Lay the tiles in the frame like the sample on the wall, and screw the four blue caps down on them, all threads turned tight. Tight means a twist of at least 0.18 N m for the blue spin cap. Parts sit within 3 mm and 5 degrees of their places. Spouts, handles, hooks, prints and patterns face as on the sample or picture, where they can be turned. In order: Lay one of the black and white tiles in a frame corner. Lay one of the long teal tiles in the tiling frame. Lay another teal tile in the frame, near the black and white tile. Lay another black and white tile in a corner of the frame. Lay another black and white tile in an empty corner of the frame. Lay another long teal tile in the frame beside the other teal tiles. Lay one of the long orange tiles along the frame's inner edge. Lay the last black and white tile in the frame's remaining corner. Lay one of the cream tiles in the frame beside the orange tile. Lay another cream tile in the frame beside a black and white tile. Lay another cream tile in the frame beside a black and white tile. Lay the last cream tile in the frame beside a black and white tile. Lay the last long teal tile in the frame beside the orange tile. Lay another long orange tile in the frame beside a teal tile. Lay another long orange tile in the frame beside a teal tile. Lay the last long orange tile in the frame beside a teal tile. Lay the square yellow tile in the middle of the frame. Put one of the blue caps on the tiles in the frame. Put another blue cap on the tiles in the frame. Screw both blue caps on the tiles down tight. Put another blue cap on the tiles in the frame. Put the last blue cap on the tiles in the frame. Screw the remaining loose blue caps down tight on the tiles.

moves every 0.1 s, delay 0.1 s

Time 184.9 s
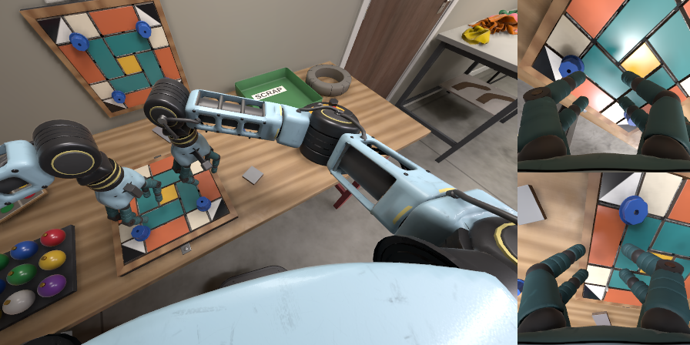C556 R458610319500600500423500436042t518471631i519529631m481529631r481471631e532568308 L426610294500600500534500594042t519529631i519471631m481472631r481528631e372551238 E486557

B548480500
L501499497500500500500 B544482499
L501499497 B536486499
B525490500
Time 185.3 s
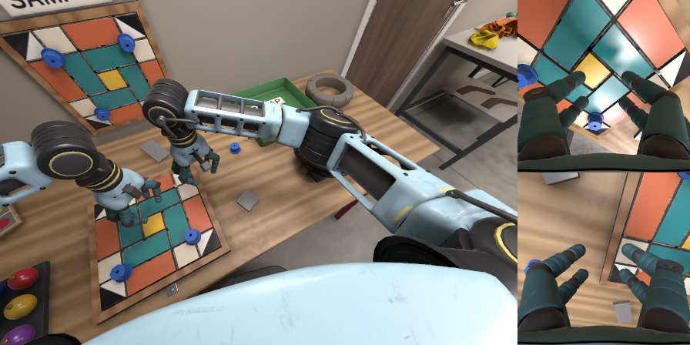C557 R457610318500600500423500436042t518471631i519529631m481529631r481471631e532568309 L426610293500600500534500594042t519529631i519471631m481472631r481528631e371551238 E486557

B512495500
hold
hold
hold
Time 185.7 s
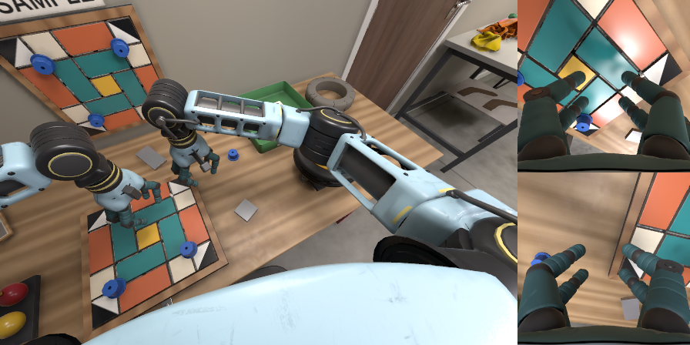C557 R457609318500600500423500436042t518471631i519529631m481529631r481471631e532568310 L426610293500600500534500594042t519529631i519471631m481472631r481528631e372551239 E486557

hold
hold
hold
hold
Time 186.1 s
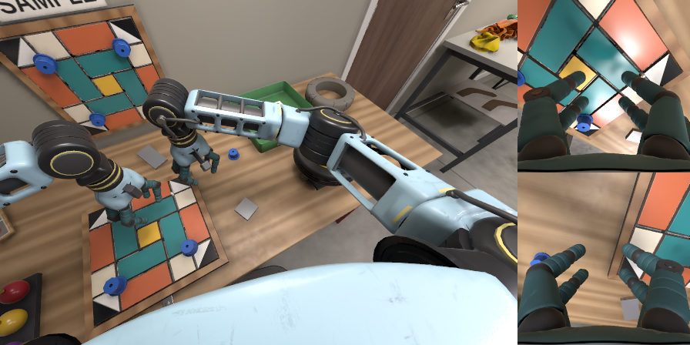C557 R457610319500600500423500436042t518471631i519529631m481529631r481471631e532568310 L426610293500600500534500594042t519529631i519471631m481472631r481528631e372551240 E486557

hold
hold
hold
R502499500 L501500500500499500500
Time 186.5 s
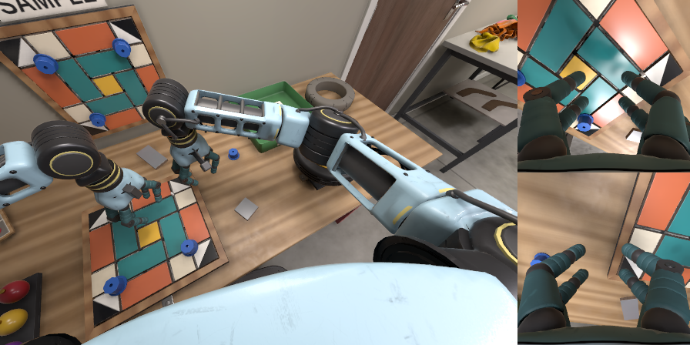C556 R457610319500600500423500436042t518471631i519529631m481529631r481471631e532568311 L426610293500600500534500594042t519529631i519471631m481472631r481528631e372551240 E486557

R507497500500499500500 L503499501500495500500
R514494500500497500500e513493506 L505499503500488500500
R527488502500493500500e526486511 L509499507500476500500
R540482504500490500500e540476515 L513499511500463500500
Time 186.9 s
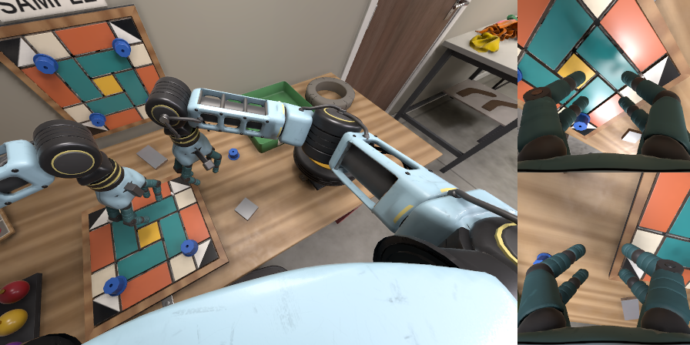C556 R461608319500600500425500434042t518471631i519529631m481529631r481471631e536567312 L427610295500600500523500597042t519529631i519471631m481472631r481528631e373551241 E486557

R555476506500487500500e554473515 L518498516500451501500
R566471508500485500500e564470512 L521497519500442501500
R574467508499483500500e570473506 L523496521500436501500
R577465508499482499500e574470499 L524495522500434500500
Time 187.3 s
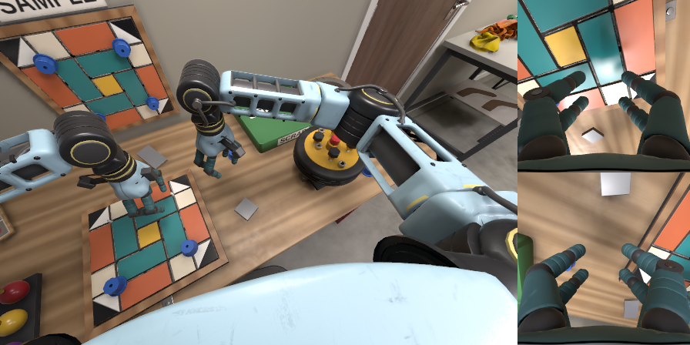C557 R476601321500600501434500425042t518471631i519529631m481529631r481471631e549560315 L432609299500600500475500597042t519529631i519471631m481472631r481528631e374551247 E486557

R578465507499482499500e572471493 L524495522500433500500
R578465508500482499500 L524495522500432500500
R579465508500482499500 L524496522500432500500e517500529
R579465508499481499500e565480473 L523495523501432500500
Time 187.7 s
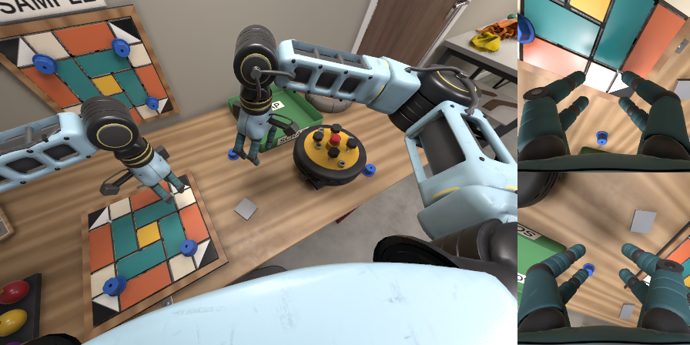C557 R500590323499600501450500413042t518471631i519529631m481529631r481471631e571551314 L439608306500600499417500556042t519529631i519471631m481472631r481529631e379551257 E486557

R580470508499482499500e563482467 L523496523501432500500
R581476508499482499500 L523497522501433500500
R583485508500482499500 L523497522500433500500
R584492509500482499500 L523498522500433500500
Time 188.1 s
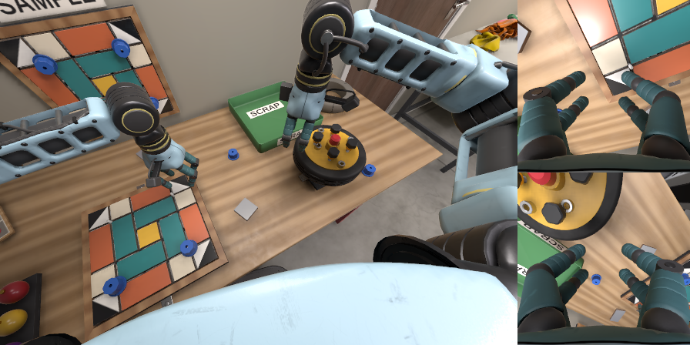C557 R524582326499600500468500405042t518471631i519529631m481529631r481471631e592547303 L446607313500600500401500486042t519529631i519471631m481472631r481529631e385550265 E486557

R585497509500482499500 L523498523500432500500
R585498509500482499500 L523499523501432500500
R585499508500481498500 L523500522501432500500e525499522
R585500508500481498500 L523501522501433500500
